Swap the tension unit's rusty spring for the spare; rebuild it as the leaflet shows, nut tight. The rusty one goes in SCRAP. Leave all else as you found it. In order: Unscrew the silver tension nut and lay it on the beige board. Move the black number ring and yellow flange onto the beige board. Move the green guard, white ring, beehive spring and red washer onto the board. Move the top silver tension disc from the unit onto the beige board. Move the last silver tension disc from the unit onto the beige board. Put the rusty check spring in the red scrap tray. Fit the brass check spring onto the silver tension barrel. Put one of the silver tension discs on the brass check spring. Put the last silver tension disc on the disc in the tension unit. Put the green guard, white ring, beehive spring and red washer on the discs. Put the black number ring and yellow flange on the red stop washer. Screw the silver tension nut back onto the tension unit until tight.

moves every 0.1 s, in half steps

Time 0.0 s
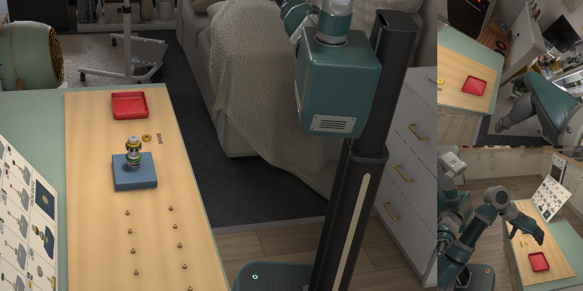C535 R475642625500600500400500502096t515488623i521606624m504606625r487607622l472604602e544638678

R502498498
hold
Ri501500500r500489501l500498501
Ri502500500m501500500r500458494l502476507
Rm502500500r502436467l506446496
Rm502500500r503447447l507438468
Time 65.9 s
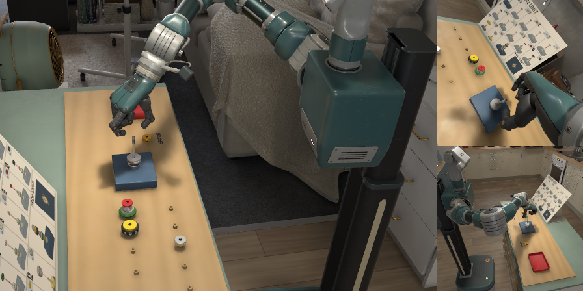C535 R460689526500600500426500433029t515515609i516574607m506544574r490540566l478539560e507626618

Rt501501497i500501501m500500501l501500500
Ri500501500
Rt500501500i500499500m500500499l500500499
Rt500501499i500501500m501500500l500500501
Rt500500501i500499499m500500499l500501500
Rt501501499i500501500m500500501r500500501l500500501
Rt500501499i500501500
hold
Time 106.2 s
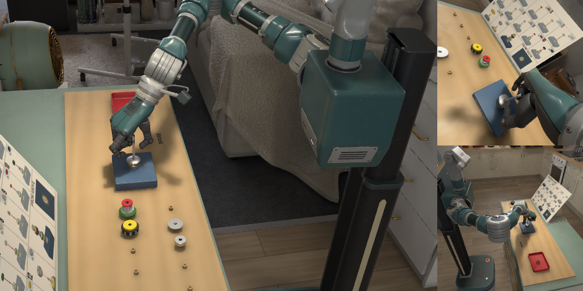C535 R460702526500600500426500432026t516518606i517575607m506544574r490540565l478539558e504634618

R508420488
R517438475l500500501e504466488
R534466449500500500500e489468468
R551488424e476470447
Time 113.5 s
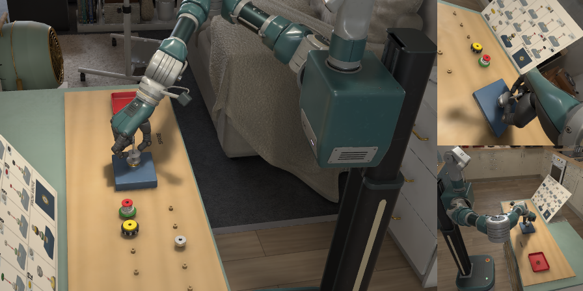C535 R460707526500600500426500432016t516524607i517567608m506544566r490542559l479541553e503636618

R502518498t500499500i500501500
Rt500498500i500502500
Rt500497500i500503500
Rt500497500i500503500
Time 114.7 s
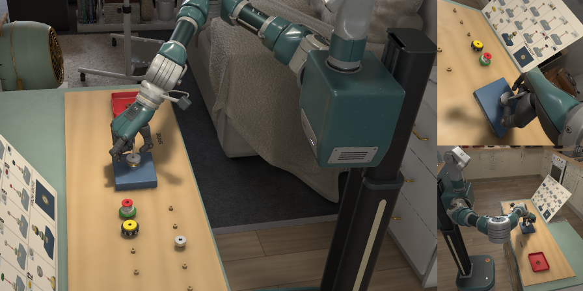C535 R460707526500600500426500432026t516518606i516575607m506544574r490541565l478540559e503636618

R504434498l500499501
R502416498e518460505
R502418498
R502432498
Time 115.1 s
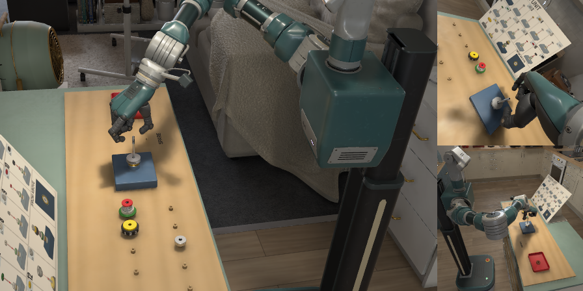C535 R460692526499600500426499432026t516518606i516575607m506544574r490541566l478539559e506629619

R502456498
R500474498
hold
R502496498
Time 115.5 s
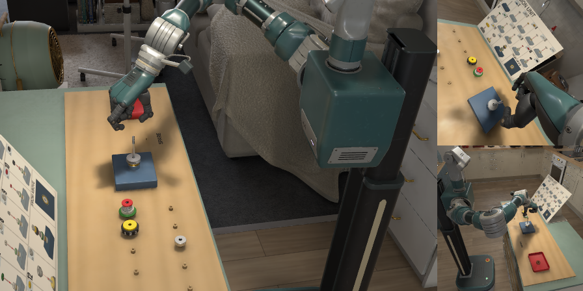C535 R460685526500600500426500432026t516518606i516575607m506544574r490541566l478539559e508627619

R504500498
hold
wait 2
Rt500500501i500501502m500500501
Rt501496509i500507511m499501512
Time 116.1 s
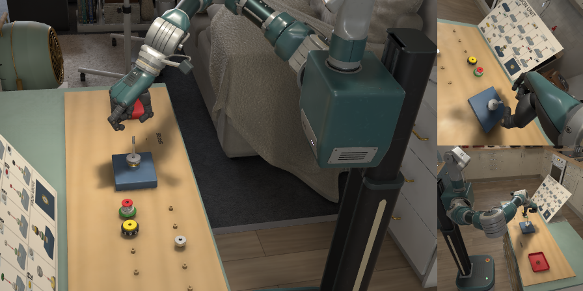C535 R460685526500600500426500432027t516518607i516576609m506544575r490541566l478539559e508627619

Rt503486516i501519517m498513535
Rt500475516i505525514m499544548
Rt500474508i507521506m501558538
Rt498482501m502549517
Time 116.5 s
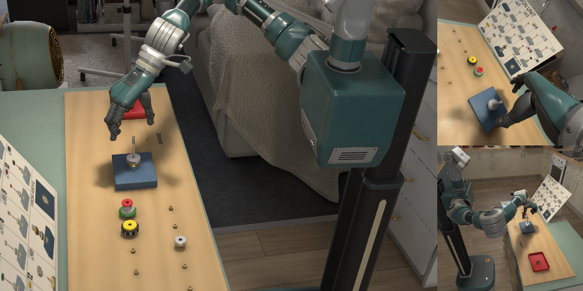C535 R460685526500600500426500432090t517492624i521604625m505590626r490541566l478539559e508627619

Rt498492498i504504499m501527502
hold
hold
R503488484t499505501i500495500m500494499
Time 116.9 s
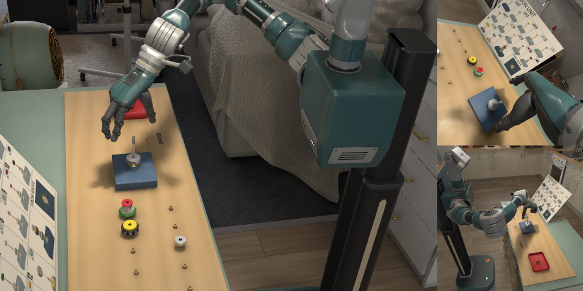C535 R460685526500600500426500432096t516488623i524602626m506606626r490541566l478539559e508627619

R503480468t499511502i500491500m500488500
R504488436t500516501i500492499m500488500
R507504412t500514500m500488500e461478426
R508524398t500511500i500494499m500488500e455486412
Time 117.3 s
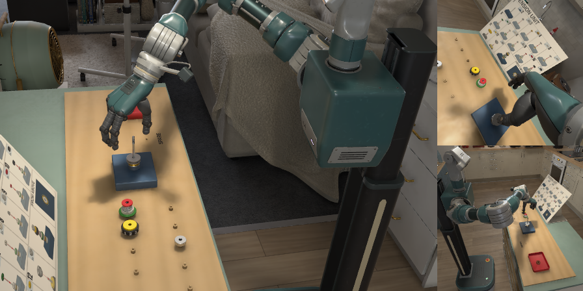C535 R460684511500600500426500432072t515504624i523592625m506591625r490541566l478539559e502623609

R508540398t500511500i500489500m500488500e455500410
R507556408t500507500i500488500m500494500e457516414
R505564422t500505500i500495500m500495500e463524425
R504566444t500499500m500499500
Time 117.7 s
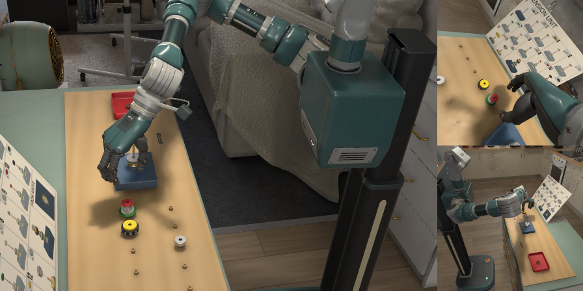C535 R461696493500600500426500432054t515512624i523581625m506582625r490541566l478539559e493625590

R505562464t500504500i500499500m500497500l501500499
R505548480t500501500i500498500l501500500
R504532490t500503500
R502518496t500507499i500495500m500495499r500500499l500500499
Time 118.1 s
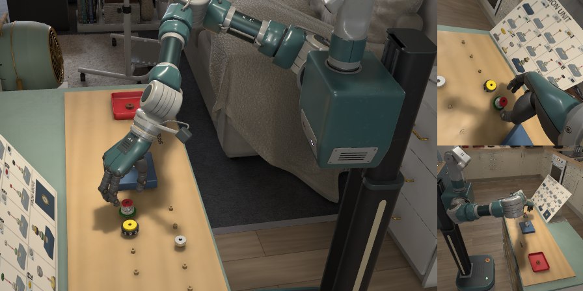C535 R461706489500600500426500432050t515514624i523580625m506580625r490541566l479539559e490631584

R502510498t500501500i500499500m501500500r500500501l500500501
Rt500499500
Rl500500501
Rm500501500
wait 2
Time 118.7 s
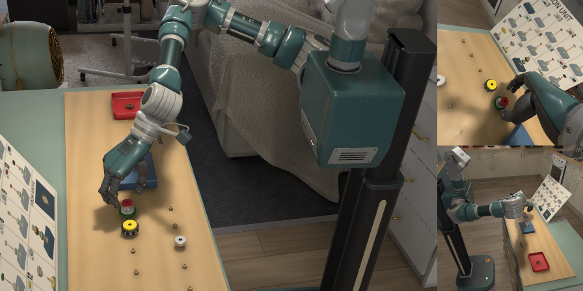C535 R461707489499600500426500432050t515515624i523579625m507580625r490541566l479539560e489632584

R504514500
R504532502500500498500
R504544500
R502542498t500503500i500497500m500497500
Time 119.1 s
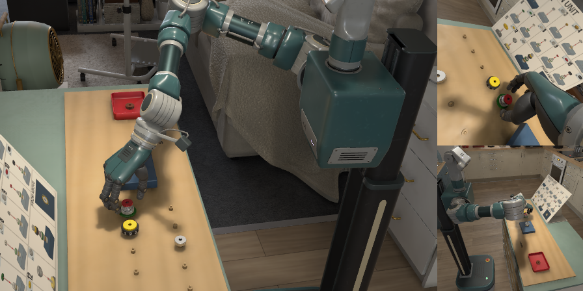C535 R462712490500600500426500432050t515515624i523579625m507580625r490541566l479539560e488635584

R504532498t500505500i500495500m500495500
R502518498t500505500
R502508498t500504500i500495500m500495500
R502502498t500504500i500495500m500495500
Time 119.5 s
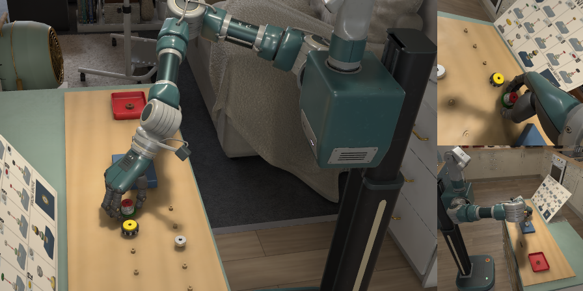C535 R462717490500600500426500432040t515519624i523574625m507574625r490541566l479539560e487638583

Rt500504500i500495500m500495500
Rt500504500i500495500m500495500
Rt500499500i500495500m500495500
Rt500502500i500499500m500499500
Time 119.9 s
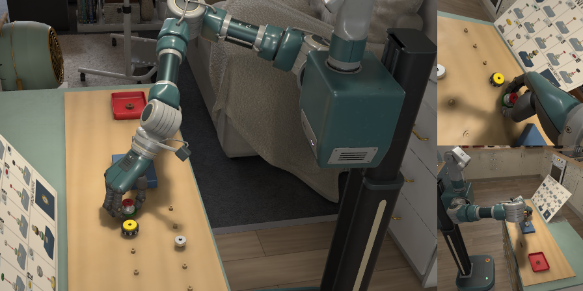C535 R462717490500600500426500432033t515521625i524569626m507570626r490541566l479539560e487638583

R502496500t500507499i500498499m500498499r500500498l500500498
R502482500t500509498r500500497
R502462500t500509498i500496499m500496498l501500497
R502436504m500495499r500500497e514456513
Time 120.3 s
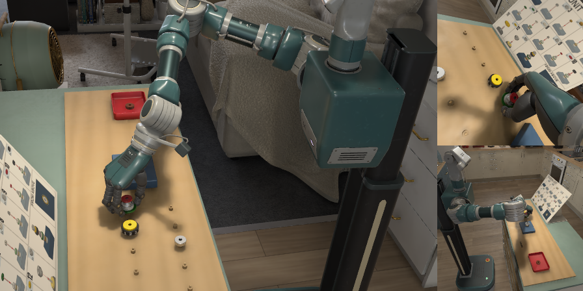C535 R462713490500600500426500432032t515523624i524569625m507571625r491541564l479539558e488636584

R501414514r499500497l501501497
R503404530
R502408548r500500497l500500498
R500420566l500500498
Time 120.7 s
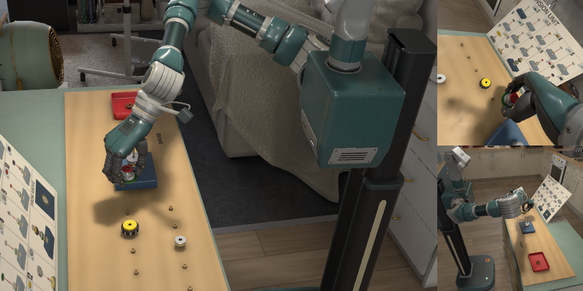C535 R462695496500600500426500432031t515523624i524568625m507570626r490541561l479540555e494625592

R499434580t501508499r500501497l500500498
R499454590e543492584
R499472592e545502582
R501492580r500501499l500501499
